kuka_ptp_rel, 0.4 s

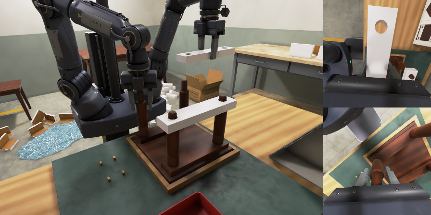R joints -37 25 -8 96 -15 69 -112, 415 -56 176, 0 0 -100, 54 84 -1, 48. L joints -3 9 13 82 -22 95 -75, 415 234 311, 0 0 -100, 100 -1 0, 54. Torso joints 523. Base. Camera 953 -308 458, -77 47 -44, 54 84 -3

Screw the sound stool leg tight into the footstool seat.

R: PTP_REL {A1 4.08, A2 -0.35, A3 5.35, A4 0.04, A5 -2.12, A6 0.44, A7 -33.43}
R: GRIP(23.8)
L: PTP_REL {A1 -0.04, A2 0.01, A3 0.02, A4 -0.19, A5 -0.01, A6 0.19, A7 -0.01}
L: GRIP(49.8)
SET_torso({t1 -1.0})
